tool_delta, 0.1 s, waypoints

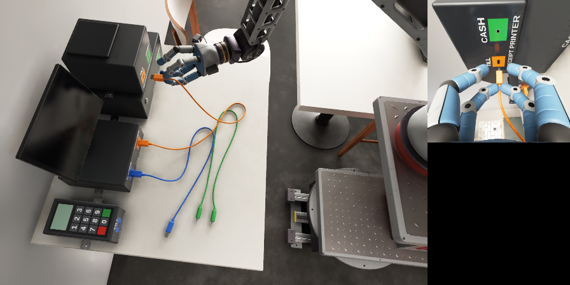R -106 621 490, -91 4 -40, 4 100 1, 27, tips 18 -23 147, 18 21 147, -18 9 147, -18 -7 146. Camera 759, 4 91 41, 100 -4 0

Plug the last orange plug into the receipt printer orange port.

R504500506501499501501t500500500i500500500m500449453r500549454
